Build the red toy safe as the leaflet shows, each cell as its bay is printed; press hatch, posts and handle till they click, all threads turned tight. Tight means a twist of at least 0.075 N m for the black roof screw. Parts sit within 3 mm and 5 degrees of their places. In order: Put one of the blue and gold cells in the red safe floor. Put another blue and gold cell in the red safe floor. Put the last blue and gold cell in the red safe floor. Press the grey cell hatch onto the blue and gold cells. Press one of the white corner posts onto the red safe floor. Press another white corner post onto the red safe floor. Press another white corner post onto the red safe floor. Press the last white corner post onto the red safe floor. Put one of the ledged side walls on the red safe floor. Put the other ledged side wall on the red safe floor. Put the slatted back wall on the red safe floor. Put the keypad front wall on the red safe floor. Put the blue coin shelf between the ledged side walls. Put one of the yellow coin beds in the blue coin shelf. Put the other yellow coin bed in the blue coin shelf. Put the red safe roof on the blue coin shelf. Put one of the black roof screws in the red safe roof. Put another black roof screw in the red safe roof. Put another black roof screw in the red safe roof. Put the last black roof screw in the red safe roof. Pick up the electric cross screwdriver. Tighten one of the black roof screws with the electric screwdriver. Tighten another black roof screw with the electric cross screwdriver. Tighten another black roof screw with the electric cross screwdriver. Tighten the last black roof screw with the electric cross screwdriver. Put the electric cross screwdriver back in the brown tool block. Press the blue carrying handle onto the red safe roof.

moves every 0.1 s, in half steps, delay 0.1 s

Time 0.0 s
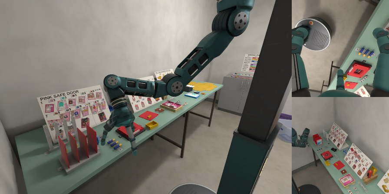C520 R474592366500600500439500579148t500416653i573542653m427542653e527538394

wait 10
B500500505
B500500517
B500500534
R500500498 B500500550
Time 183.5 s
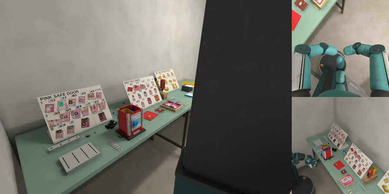C520 R600549458505592539584517448016t500484636i514508637m486508637e591551392

B500500450
B500500457
B500500465
R498500501 B500500473
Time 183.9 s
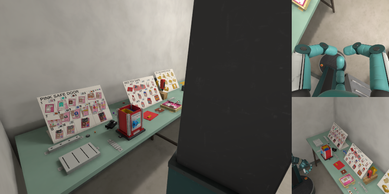C520 R617549451511592538575517436016t500484636i514508637m486508637e598551387

B500500481
B500500489
R498500501 B501500497
B505500504
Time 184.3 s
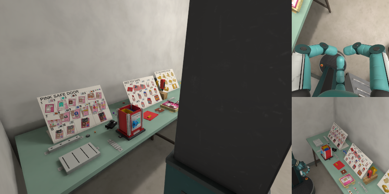C520 R624549448513592537571517432016t500484636i514508637m486508637e601551384

B511500510
B517500517
B524500523
R503502505 B531501529
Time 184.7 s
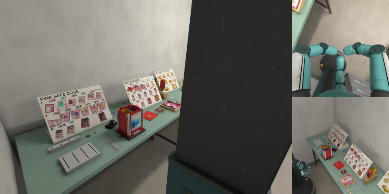C520 R623548452513592538572517433016t500484636i514508637m486508637e603551388

B537501534
B542501538
B548502543
B553502549
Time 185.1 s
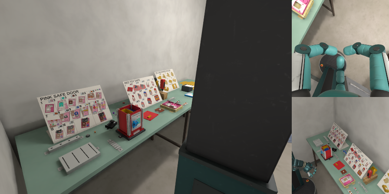C520 R622548469509592539578517440016t500484636i514508637m486508637e607551404

R499502504 B557503552
B561503555
B565504558
B569504561
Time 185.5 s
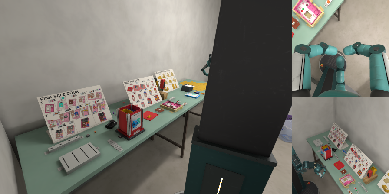C520 R615548496503592540587517453016t500484636i514508637m486508637e610551429

B571504563
B572504564
B574505567
B575505568
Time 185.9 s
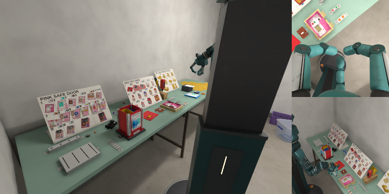C520 R602549528496592539594517470016t500484636i514508637m486508637e610551461

B576505567
B575505566
B574505566
B572505564
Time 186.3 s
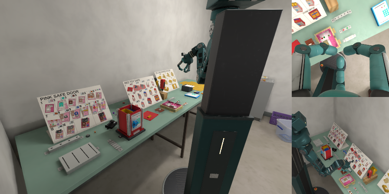C520 R582549559488592538598517489016t500484636i514508637m486508637e603551495

B571504562
B568504560
B565504558
B561504555
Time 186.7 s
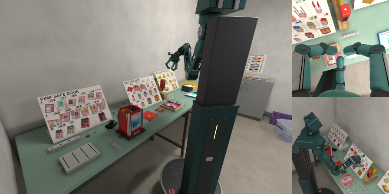C520 R557549583481592535598517508016t500484636i514508637m486508637e590551524

B557503550
B553503546
B547503541
B542502537
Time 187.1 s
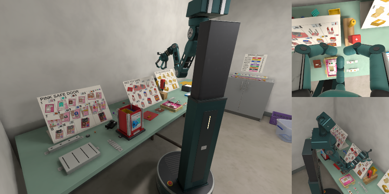C520 R534549600476592531596517523016t500484636i514508637m486508637e576551546

B536502530
R503498497 B530502526
B524501520
B517501512
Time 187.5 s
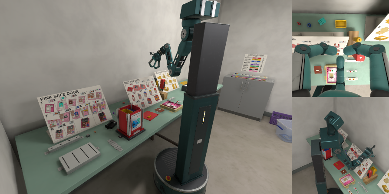C520 R517549608473592528593517533016t500484636i514508637m486508637e564551559

B511501507
B504501504
R503498497
hold
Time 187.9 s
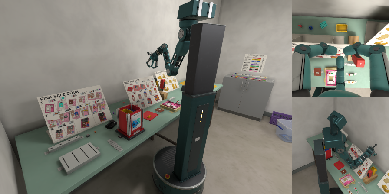C520 R513549611472592528592517535016t500484636i514508637m486508637e561551564

hold
hold
hold
R500500502
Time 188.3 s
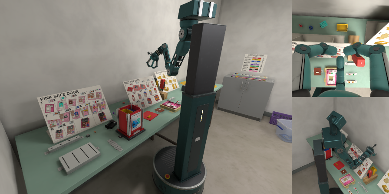C520 R513549610472592528592517535016t500484636i514508637m486508637e561551563

hold
hold
hold
hold
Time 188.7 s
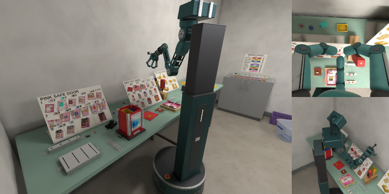C520 R513549611472592528592517535016t500484636i514508637m486508637e561551563

R500504500 B500500500
R500518500e500518500
R500534500e500536502
R500548500e500546500
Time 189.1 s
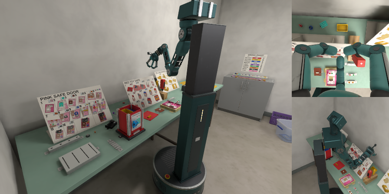C520 R513550611472592528592517535016t500484636i514508637m486508637e561552563

R500552502e501546494
R500552500e504546493
R500544500e500542498
R500530500e496538507
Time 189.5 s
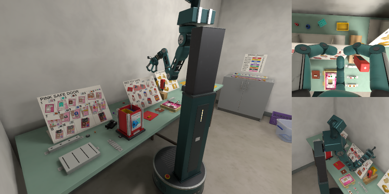C520 R513561611472592528592517535016t500484636i514508637m486508637e561562562

R500512500e495522511
R500502500
hold
hold
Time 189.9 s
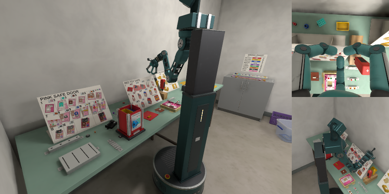C520 R513565611472592528592517535016t500484636i514508637m486508637e561567564

hold
R494498525496500499500
R487498554490500500500
R484502581486500497500
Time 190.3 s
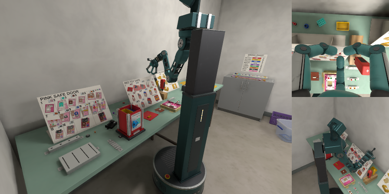C520 R512565612472592527592517535016t500484636i514508637m486508637e560566565

R485510593484498496500
R488528590486496497500
R494548577488494497500
R496572557488496497500
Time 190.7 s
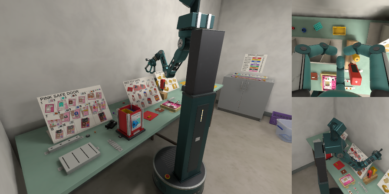C520 R509567630474595516592519535016t500484636i514508637m486508637e558557578

R493590537490500500500
R489610518492504500500
R487622501492506500500
R487628486493506496500
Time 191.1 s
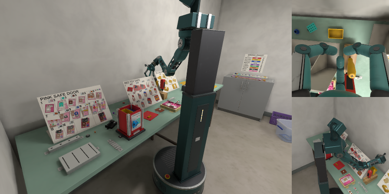C520 R507585638476597507592521534016t500484636i514508637m486508637e558555581

R489628479494504492500
R488624474495500486500
R486614474496498483500
R485594478496498483500
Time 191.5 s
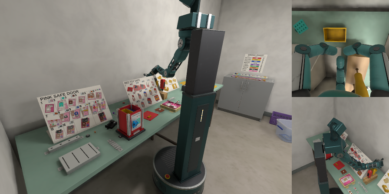C520 R505612635481598502594517530016t500484636i514508637m486508637e557557577

R487568485497498487500
R492536492499500494500
R497512497500500498500
hold
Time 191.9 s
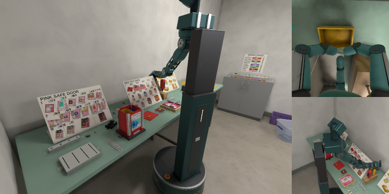C520 R503627631491600500595509531016t500484636i514508637m486508637e552555579

hold
R498516500
R496534501
R496538501
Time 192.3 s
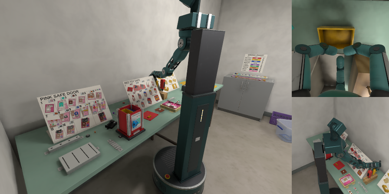C520 R503629631491600500595509531016t500484636i514508637m486508637e552554579

R500528502t500503500i497499500m503498500
R500516500t500505500i496497500m505497500
R503512497t500505500
Rt500505500i498499502m502499500
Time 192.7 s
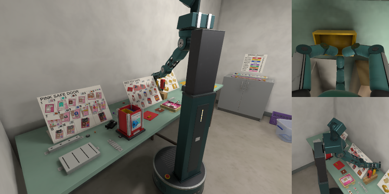C520 R502634632491600501595508531011t500486636i511506635m488507637e550550583

Rt500504500i497498501m500500499
Rt500504500
Rt500505500i497498501
Ri497498501
